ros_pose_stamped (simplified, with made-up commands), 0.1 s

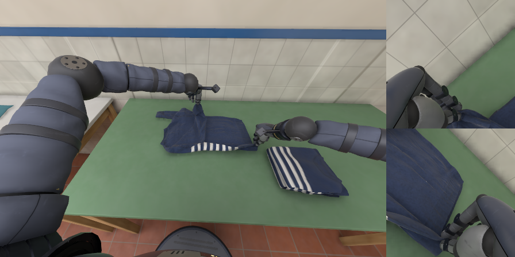R 530 -236 53, 0 0 -100, 98 19 0, 0, tips 14 39 125, 20 53 126, 7 52 127, -13 47 122, -27 49 109. L 718 56 124, 20 -2 -98, -98 7 -20, 0, tips 15 -41 125, 23 -51 126, 5 -51 126, -12 -47 121, -28 -49 110. Head 7 46. Camera 130 10 520, 69 8 -72, 12 -99 0
right_pose: {position: {x: 0.5299, y: -0.2360, z: 0.0534}, orientation: {x: 0.637, y: 0.771, z: -0.002, w: 0.001}}
right_gripper: {position: 0.0000}
right_thumb: {thumb_x: 0.0144, thumb_y: 0.0393, thumb_z: 0.1254}
right_index: {index_x: 0.0197, index_y: 0.0535, index_z: 0.1265}
right_middle: {middle_x: 0.0066, middle_y: 0.0521, middle_z: 0.1267}
right_ring: {ring_x: -0.0128, ring_y: 0.0468, ring_z: 0.1215}
right_little: {little_x: -0.0272, little_y: 0.0486, little_z: 0.1091}
left_pose: {position: {x: 0.7178, y: 0.0555, z: 0.1243}, orientation: {x: -0.679, y: 0.727, z: -0.075, w: 0.069}}
left_gripper: {position: 0.0000}
left_thumb: {thumb_x: 0.0150, thumb_y: -0.0407, thumb_z: 0.1252}
left_index: {index_x: 0.0227, index_y: -0.0511, index_z: 0.1260}
left_middle: {middle_x: 0.0049, middle_y: -0.0514, middle_z: 0.1259}
left_ring: {ring_x: -0.0123, ring_y: -0.0468, ring_z: 0.1215}
left_little: {little_x: -0.0280, little_y: -0.0485, little_z: 0.1097}
head: {pan: 0.122, tilt: 0.798}

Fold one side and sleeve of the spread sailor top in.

right_pose: {position: {x: 0.5300, y: -0.2360, z: 0.0432}, orientation: {x: 0.644, y: 0.765, z: -0.002, w: 0.001}}
right_thumb: {thumb_x: 0.0189, thumb_y: 0.0760, thumb_z: 0.1072}
right_index: {index_x: 0.0195, index_y: 0.0320, index_z: 0.1171}
right_middle: {middle_x: 0.0051, middle_y: 0.0394, middle_z: 0.1199}
right_ring: {ring_x: -0.0128, ring_y: 0.0467, ring_z: 0.1215}
right_little: {little_x: -0.0271, little_y: 0.0486, little_z: 0.1091}
left_pose: {position: {x: 0.7136, y: 0.0491, z: 0.1181}, orientation: {x: -0.688, y: 0.719, z: -0.068, w: 0.069}}
left_gripper: {position: 0.0004}
left_thumb: {thumb_x: 0.0195, thumb_y: -0.0763, thumb_z: 0.1074}
left_index: {index_x: 0.0184, index_y: -0.0306, index_z: 0.1165}
left_middle: {middle_x: 0.0047, middle_y: -0.0420, middle_z: 0.1206}
left_ring: {ring_x: -0.0123, ring_y: -0.0467, ring_z: 0.1215}
